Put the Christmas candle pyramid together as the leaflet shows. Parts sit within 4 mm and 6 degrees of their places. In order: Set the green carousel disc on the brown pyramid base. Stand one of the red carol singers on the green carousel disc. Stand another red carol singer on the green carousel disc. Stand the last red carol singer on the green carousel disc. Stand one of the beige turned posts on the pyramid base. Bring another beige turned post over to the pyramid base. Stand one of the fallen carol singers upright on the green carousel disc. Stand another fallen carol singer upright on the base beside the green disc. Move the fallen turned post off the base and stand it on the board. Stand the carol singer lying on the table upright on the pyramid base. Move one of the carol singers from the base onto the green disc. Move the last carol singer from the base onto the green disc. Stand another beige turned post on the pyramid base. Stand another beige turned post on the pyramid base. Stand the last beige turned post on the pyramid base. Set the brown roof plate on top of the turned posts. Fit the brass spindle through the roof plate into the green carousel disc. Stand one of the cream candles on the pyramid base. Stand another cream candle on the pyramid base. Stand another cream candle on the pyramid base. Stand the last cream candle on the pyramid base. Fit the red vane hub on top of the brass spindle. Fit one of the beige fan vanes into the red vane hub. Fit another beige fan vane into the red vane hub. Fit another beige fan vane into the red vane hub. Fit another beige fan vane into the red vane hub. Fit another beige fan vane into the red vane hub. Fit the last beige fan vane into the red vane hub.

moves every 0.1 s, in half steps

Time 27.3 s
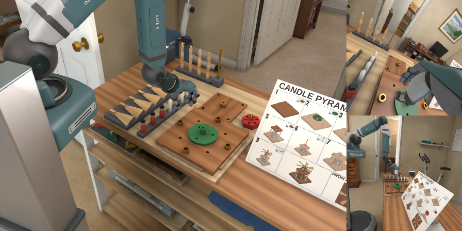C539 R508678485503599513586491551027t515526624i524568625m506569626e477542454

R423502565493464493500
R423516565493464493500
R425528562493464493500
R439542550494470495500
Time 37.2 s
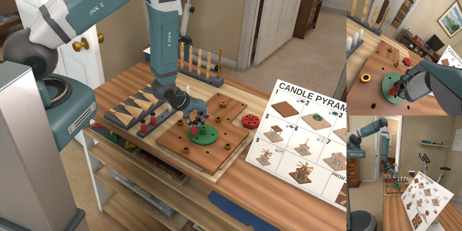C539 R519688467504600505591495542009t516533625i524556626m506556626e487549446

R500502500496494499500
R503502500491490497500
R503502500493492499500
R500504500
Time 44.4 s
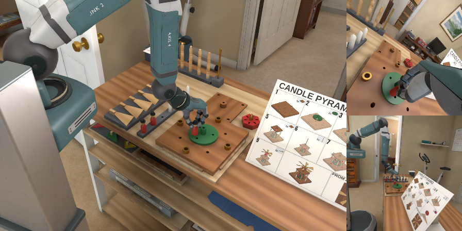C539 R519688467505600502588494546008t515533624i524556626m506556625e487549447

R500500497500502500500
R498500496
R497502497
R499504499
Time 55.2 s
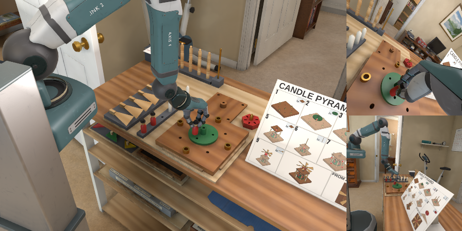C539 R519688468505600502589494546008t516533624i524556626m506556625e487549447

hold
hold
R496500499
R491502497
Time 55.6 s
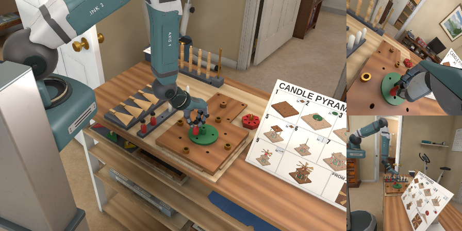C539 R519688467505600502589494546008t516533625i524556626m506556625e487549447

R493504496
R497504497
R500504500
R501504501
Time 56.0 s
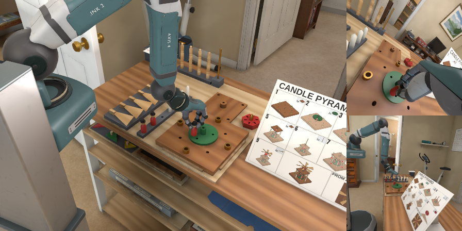C539 R518689467505600502589494546008t516533625i524556626m506556625e487550447

hold
R500502500
Rt500507498i499496499m501497499
Rt500508498
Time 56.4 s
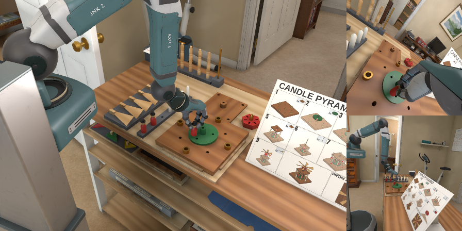C539 R518689467505600502589494546008t516533624i524556626m506556625e487550447

Rt500508497i499495498
hold
hold
R500500500
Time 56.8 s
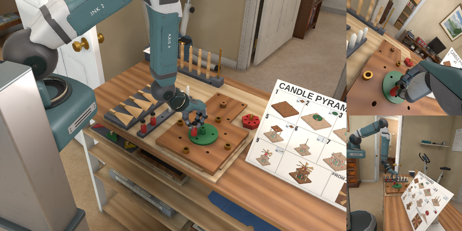C539 R518689467505600502589494546008t516533624i524556625m507556626e487550447

R500498500
R500496500
R500494500
hold
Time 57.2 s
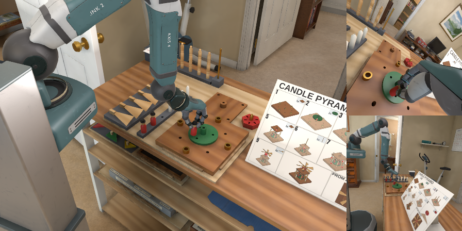C539 R518688467505600502589494546008t516533624i524556625m507556626e487550447

hold
R500498500
hold
hold
hold
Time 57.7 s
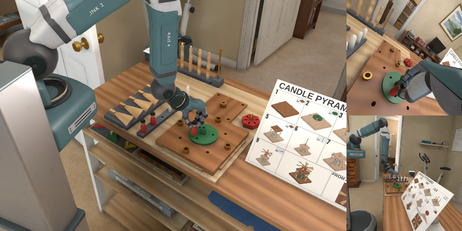C539 R518688467505600502589494546008t516533624i524556625m507556626e487549447

hold
R504500501
R506502500
R506502500i499496499m499496498
R501504499
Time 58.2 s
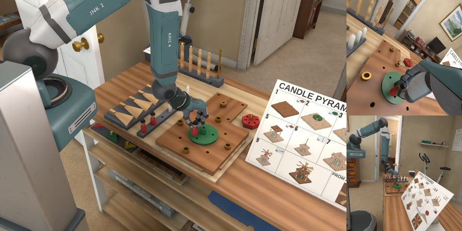C539 R519688467505600502589494546008t516533624i524556625m507556626e487549447

R500504500
R500506500
hold
hold
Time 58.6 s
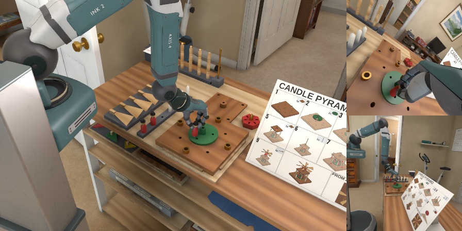C539 R519689467505600502589494546008t516533624i524556626m506556625e487550447

hold
hold
hold
R500498500
hold
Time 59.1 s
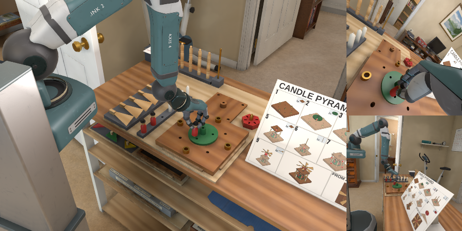C539 R519689467505600502589494546008t516533624i524556626m506556625e487550447

R500496500
R500494500
hold
hold
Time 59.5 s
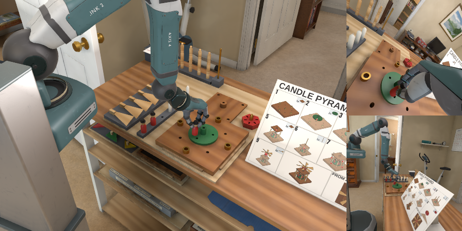C539 R519688467505600502589494546008t516533624i524556626m506556625e487549447

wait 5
R496500504
R495500509500498500500
R496502507
R497504503
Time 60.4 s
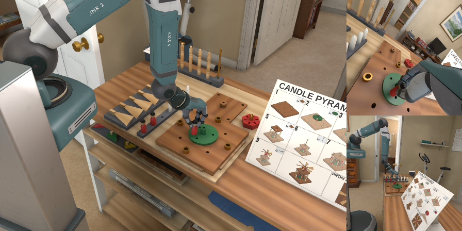C539 R519688468505600502588494546008t516533624i524556626m506556625e487549447

R499506501
R500506500
hold
hold
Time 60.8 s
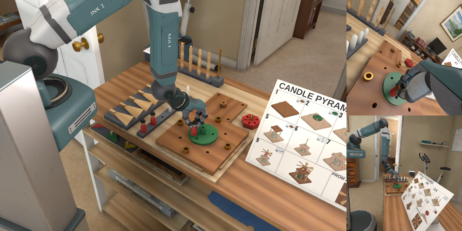C539 R518689468505600502588494546008t516533624i524556626m506556625e487550448

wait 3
R500500500
R500498500
R500496500
R500494500
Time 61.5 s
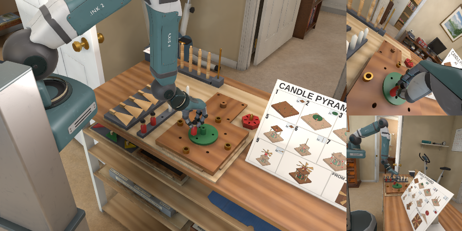C539 R518689468505600502588494546008t516533624i524556626m506556625e487550448

hold
R500498500
hold
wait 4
R505496491501502499500
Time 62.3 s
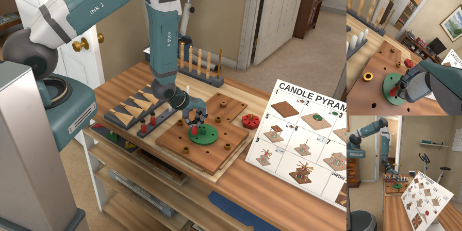C539 R518688468505600502588494546008t516533624i524556626m506556625e487549447

R509494484501506499500
R512496478503508497500
R511500480501508499500
R508502486
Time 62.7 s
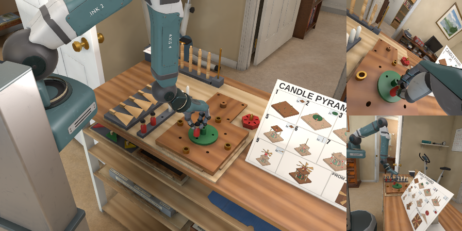C539 R521688464507600503591493542008t516533624i524556626m506556625e488549445

R504502493
Rt499507498i499495498
R500500497501500499500
hold
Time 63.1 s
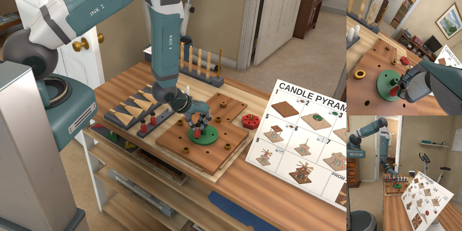C539 R521688463507600503591492541008t515533624i524556625m506556625e488550444

hold
R501498501500500500500
hold
R500500500
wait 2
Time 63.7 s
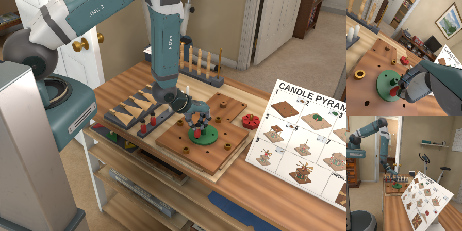C539 R521688463507600503591492541008t515533624i524555625m506556625e488550444

hold
R500502500
R500504500
R501506499
R501506499t501508498
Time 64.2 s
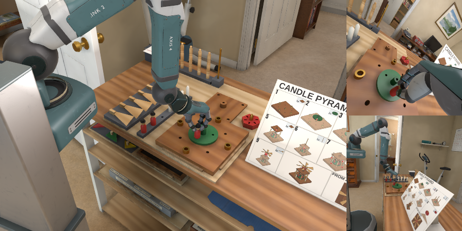C539 R521689463507600503591492541008t515533624i524555625m506556625e489550444

R500504500
R500504500
hold
R499502499
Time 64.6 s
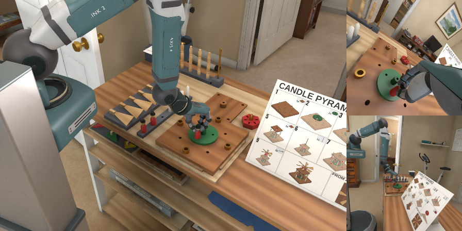C539 R521690463507600503591492541008t515533624i524555625m506556625e489551444

hold
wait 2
R500502500
R500504500
R500506500
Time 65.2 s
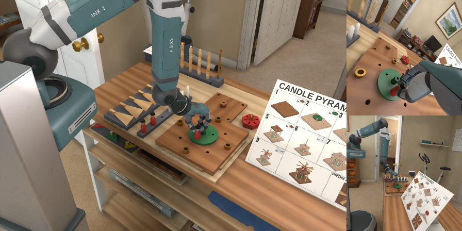C539 R521690463507600503591492541008t515533624i524555625m506556625e489552445

R500506500
R500504500
hold
hold
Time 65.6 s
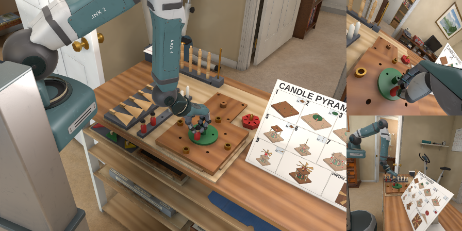C539 R521691463507600503591492541008t515533624i524555625m506556625e490553445

hold
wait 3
R496500504
R493500510500498500500
R490500513500496500500t502508498
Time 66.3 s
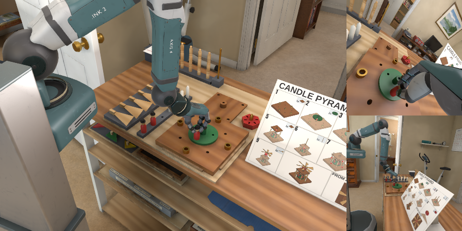C539 R520691464507600504590492542008t515533624i524555625m506556625e489552445

R489500514500496500500
R492500514500496500500
R495500511500496500500
R497500509
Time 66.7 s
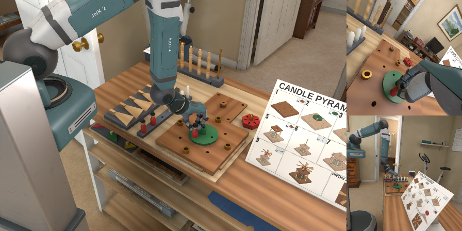C539 R519691467507600504589492545008t516533624i524556625m506556625e489552447

hold
hold
hold
hold
hold
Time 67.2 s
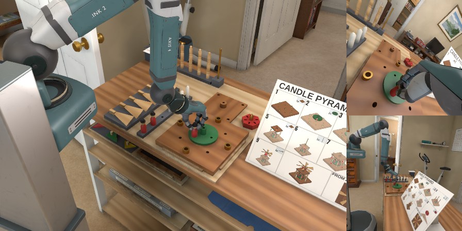C539 R519691467507600504589492545008t516533624i524556625m506556625e488552448

hold
Rt500504499i499498499m500498499
Rt500501500i500499500m500499500
Rt500498500i500502500m500502500
Rt500496500i500504500m500505500
Rt500491500i500511500m500512500
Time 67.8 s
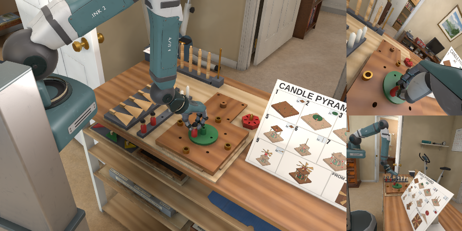C539 R519691467507600504589492545012t516530624i524558625m506558625e488552448

Ri500511500m500511500
Rt500497500i500508500m500507500
Rt500501500i500503500
hold
hold
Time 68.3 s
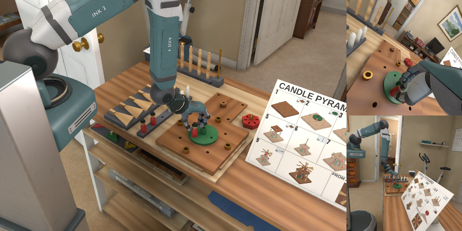C539 R519691467507600504589492545028t516525624i524568625m506568625e488553448

R500490500
R500478500
R499464499
R496454502
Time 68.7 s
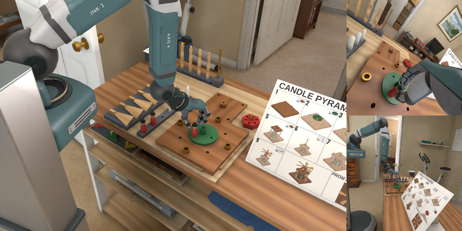C539 R519687467507600504589492545028t516526624i524568625m506568625e487549447

R479446513500494500500
R458444527499488501500
R433460542497482503500
R415478552497476503500
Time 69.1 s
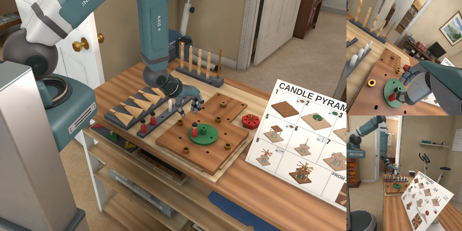C539 R511676472506600504585493551027t516526624i524568625m506568625e478538448

R405498557499474501500
R401512558500472503500
R404526558499472504500
R410538555497472503500
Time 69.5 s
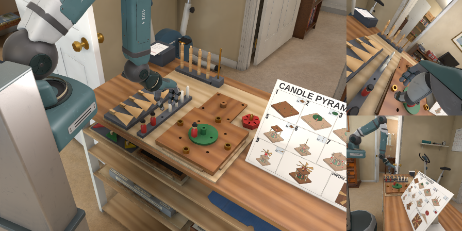C539 R492678483504600503574495567027t516526624i524568625m506568625e471539459

R426550543497476503500
R449558531499484501500
R472556518501492501500
R487550507
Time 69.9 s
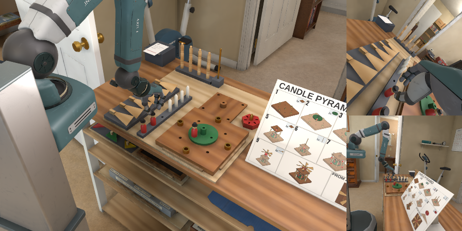C539 R481689489503600502565497576027t516526624i524568625m506568625e469550470

R497538503
R499526501
R500514500
R500506500
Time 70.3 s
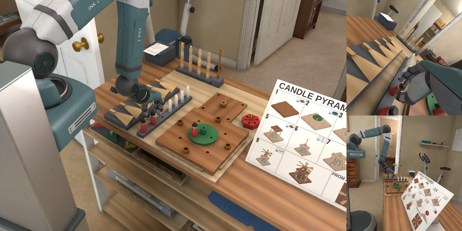C539 R480695490502600503565496576027t516526624i524568625m506568625e471556473

hold
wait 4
Rt500505500i500495500m500495500
hold
Ri500494500m500495500
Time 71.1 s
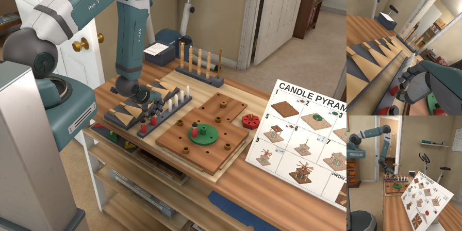C539 R480695490502600503565496576021t516529624i524565626m506565625e471556473

Rt499504500i500494500m500495500
Rt499504500i500494500m500495500
Rt500504500i500494500m500495500
Rt500504500i500494500m500495500
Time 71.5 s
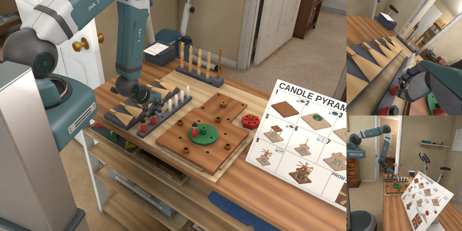C539 R480695490502600503565496576011t515533624i524558626m506559625e471556473

Rt500499500i500499500m500495500
Rt500503499i499498499m500499499
Rt501508497i499496498m500498498
Rt501508498i499497499m500500499
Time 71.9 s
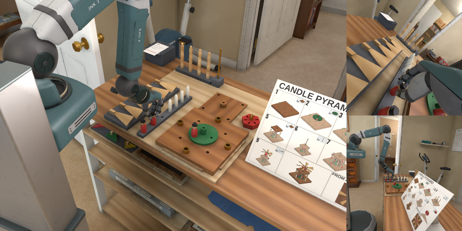C539 R480695490502600503565496576009t515533624i524557626m506558625e471556473

Rm500499499
Rt501505499m500498499
hold
Rm500497499
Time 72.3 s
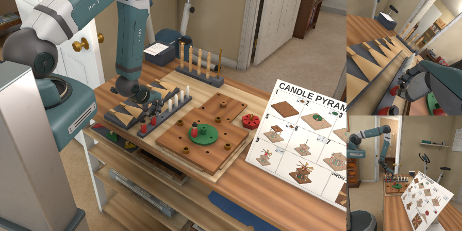C539 R480695490502600503565496576009t515534624i524557626m506558625e471556473

R500488500t501506499
R500466500
R510446498500502500500i499496498
R528438494500508500500t500506498
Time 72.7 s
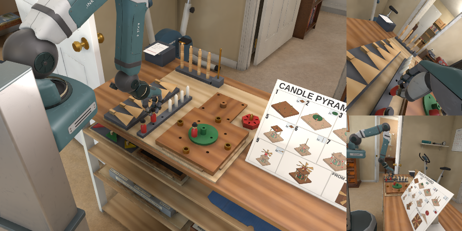C539 R481689490503600503565496576009t515534625i524557626m506558625e469550470

R552444489500514500500
R575452485500518500500i499496499
R590464480500520500500t501507498
R596474477500522500500
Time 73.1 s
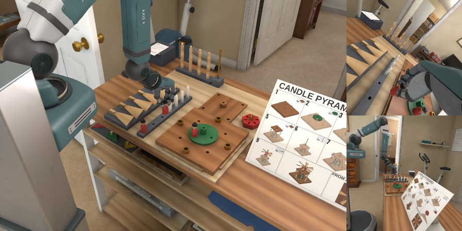C539 R495679487503600503574496567009t515534624i524557626m506558625e471540460

R598484474500522500500
R601490474500520500500m500497498
R601500474500520500500
R598512474501518499500
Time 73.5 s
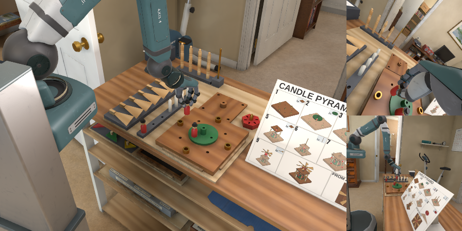C539 R514677482502600503583496556008t515534624i524557626m506558625e477539452

R584526478501514499500
R563540483501510499500
R536542488500506500500
R515532492
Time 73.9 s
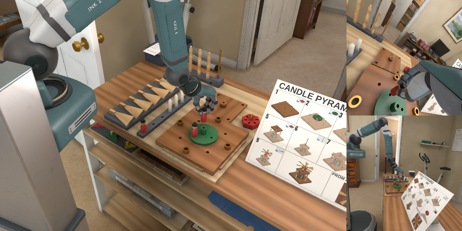C539 R528684479503600503587496549008t515534624i524557626m506558625e484547450

R504518496
R500510497
hold
hold
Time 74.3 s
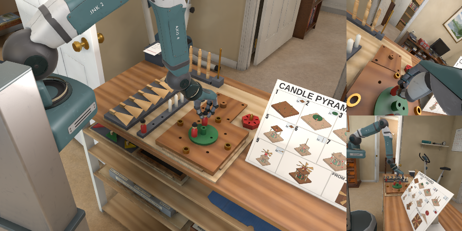C539 R528687479503600502587496548008t515534624i524557626m506558625e486550450

hold
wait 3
R501504501500504503500
R501506501502506507500
R503506500
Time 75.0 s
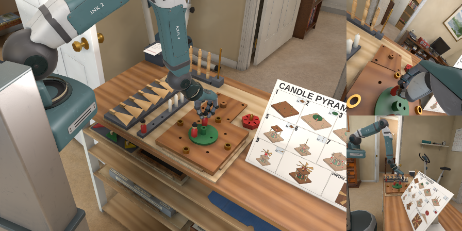C539 R529688479501600503588498547008t515534624i524557626m506558625e486550450

R501506499
R499506499
hold
R500504500
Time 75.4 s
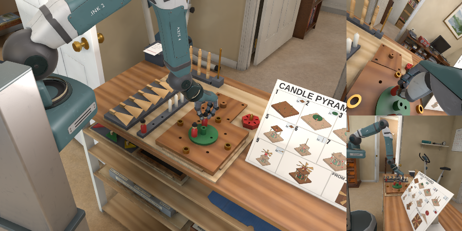C539 R529689479500600503589498546008t515534624i524557626m506558625e486551450

R500502500
hold
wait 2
R500502500
R500504500
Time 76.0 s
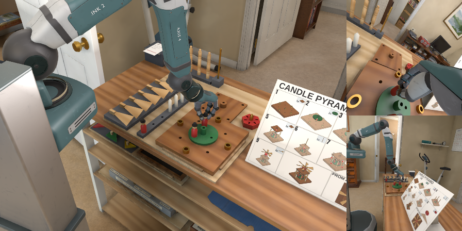C539 R529689479500600503589498546008t515534624i524557626m506558625e486551450

R500506500
R500506500
hold
R500502500
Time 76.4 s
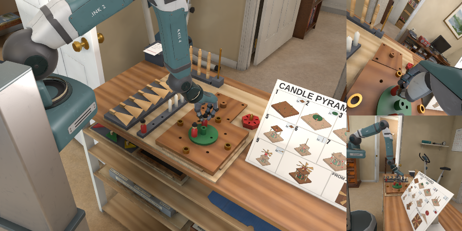C539 R529690479500600503589498546008t515534624i524557626m506558625e487552451

hold
hold
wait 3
Rt501504499i500498499m500499500
Rt501500500i500499500m500499500
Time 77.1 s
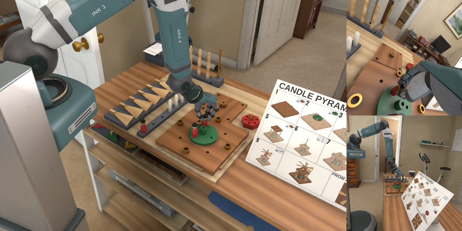C539 R529690479500600503589498546009t515534624i524557626m506558625e487553451

Rt500498500i500502500m500502500
Rt500496500i500504500m500504500
Rt500492500i501510500m500509500
Ri499510500m500508500
